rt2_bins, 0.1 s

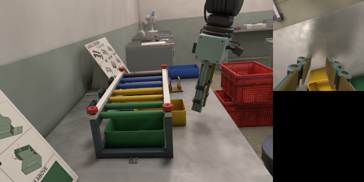R 778 574 67, 19 -9 -98, 42 91 0, 41. Base. Camera 903 1301 372, 13 -94 -32, -99 -10 -9

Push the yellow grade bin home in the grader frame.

0 127 128 124 126 120 147 190 128 128 128
